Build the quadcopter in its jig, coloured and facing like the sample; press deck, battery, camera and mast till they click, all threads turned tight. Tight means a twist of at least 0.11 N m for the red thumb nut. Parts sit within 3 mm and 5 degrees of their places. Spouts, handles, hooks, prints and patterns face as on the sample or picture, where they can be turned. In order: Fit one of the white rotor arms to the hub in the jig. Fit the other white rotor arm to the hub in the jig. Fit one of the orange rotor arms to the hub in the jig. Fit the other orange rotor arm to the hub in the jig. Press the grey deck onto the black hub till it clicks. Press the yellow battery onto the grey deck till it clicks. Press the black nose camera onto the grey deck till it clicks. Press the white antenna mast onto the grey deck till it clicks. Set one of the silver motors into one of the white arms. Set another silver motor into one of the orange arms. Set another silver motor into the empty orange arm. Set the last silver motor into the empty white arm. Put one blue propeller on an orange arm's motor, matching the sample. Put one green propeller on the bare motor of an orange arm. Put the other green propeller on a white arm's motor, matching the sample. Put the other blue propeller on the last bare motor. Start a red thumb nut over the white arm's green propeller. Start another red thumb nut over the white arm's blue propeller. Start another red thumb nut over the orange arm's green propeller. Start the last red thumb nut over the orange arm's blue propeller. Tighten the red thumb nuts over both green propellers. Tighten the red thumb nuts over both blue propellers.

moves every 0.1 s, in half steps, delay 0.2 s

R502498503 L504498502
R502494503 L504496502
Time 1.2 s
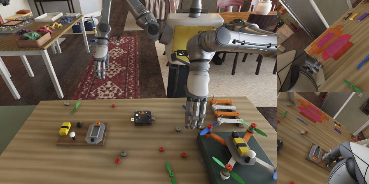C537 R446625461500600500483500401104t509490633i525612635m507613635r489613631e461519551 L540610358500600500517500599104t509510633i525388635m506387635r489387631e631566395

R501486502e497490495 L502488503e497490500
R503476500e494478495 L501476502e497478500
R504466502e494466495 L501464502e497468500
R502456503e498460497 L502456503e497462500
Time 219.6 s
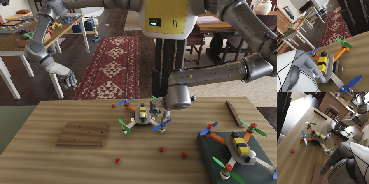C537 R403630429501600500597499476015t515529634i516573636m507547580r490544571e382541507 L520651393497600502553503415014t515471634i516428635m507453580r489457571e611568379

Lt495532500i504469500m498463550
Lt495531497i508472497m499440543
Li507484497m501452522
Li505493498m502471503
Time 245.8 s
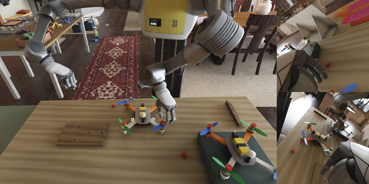C537 R403630430501600500597499476015t515529634i516573636m507547580r490544571e382541507 L527654392500600497434502575035t514475634i525424635m507423635r489457570e561545374

L535514449501420502500
L536516448500420500500
L536516448502420499500
L535518449501420502500
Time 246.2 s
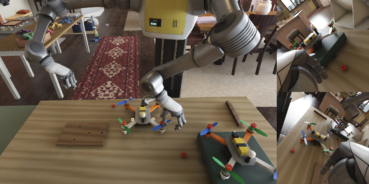C537 R403630429501600500597499476015t515529634i516573636m507547580r490544571e382541507 L534656380501600499403501524035t514475634i525424635m507423635r489457571e571548372

L536520448501420502500
L536526448501422502500
L533534450500424503500
L528544460498440501500
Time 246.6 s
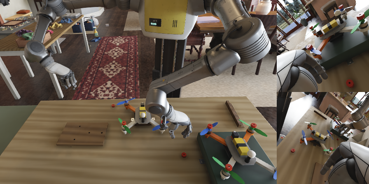C537 R403630429501600500597499476015t515529634i516573636m507547580r490544571e382541508 L540660370501600500404501471035t514475634i525424635m507423635r489457571e578552371

L520550476500464500500
L509540491500484500500
L504520499
Le491500501
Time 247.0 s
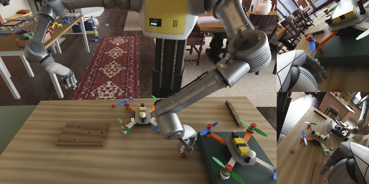C537 R403630429500600500597500476015t515529634i516573636m507547580r490544571e382541508 L546671361500600501427501431035t514475634i525424635m507423635r489457571e582563374

hold
hold
hold
L500514500498500501500
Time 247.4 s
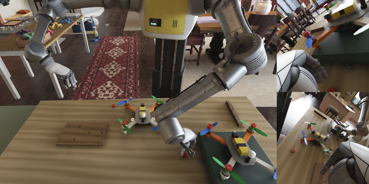C537 R403630429501600500597499476015t515529634i516573636m507547580r490544571e382541508 L546672361500600501428500431035t514475634i525424635m507424635r489457571e582563374

L500530500498498501500
L501536502
L503530500
L502518503
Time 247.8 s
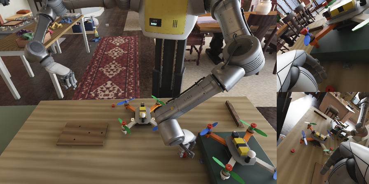C537 R403630429501600500597499477015t515529634i516573636m507547580r490544571e382541508 L546676361500600500428500430035t514475634i525424635m507424635r489457571e580567375

hold
hold
L503498500
hold
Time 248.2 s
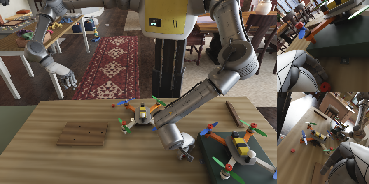C537 R403630429501600500597499476015t515529634i516573636m507547580r490544571e382541508 L546680361500600500428500430035t514475634i525424635m507424635r489457571e579569376

Lt501497500i500502500m500503500
Lt501495500i500504500m500505500
hold
Lt501496500i500504500m500505500
Lt501496500i500504500m500505500
Li500504500
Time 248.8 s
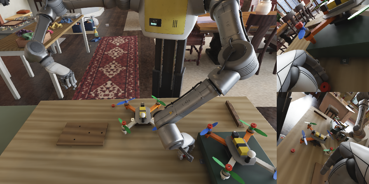C537 R403630429501600500597499476015t515529634i516573636m507547580r490544571e382541508 L546680361500600500428500430026t515470634i525427635m507428635r489457571e579569376

Lt501497500i500504500m500505500
Lt501497500i500504500m500505500
Lt501496500i500504500m500505500
Lt500501500i500504500m500499500
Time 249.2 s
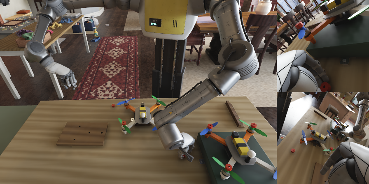C537 R403630429501600500597499476015t515529634i516573636m507547580r490544571e382541508 L546680361500600500428500430018t516467634i525432635m507434635r489457571e579569376

Lt500496499i500501500m500502499
Lt501488496i499504498m500506497r500500498
Lt502483495i499505498m500508497r500500497
Lt501485496i499506498r500500497
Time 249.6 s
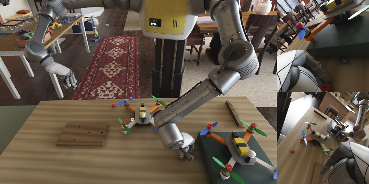C537 R403630429501600500597499476015t515529634i516573636m507547580r490544571e382541508 L546680361500600500428500430016t516467634i526434636m507435635r489457571e579569376

L503484500t501486496i499507498r500500497
L502460503t501487496m499508497r500500497
L499434516t501487496r500500497e516448481
L493416539t501485496r500500497e519434479
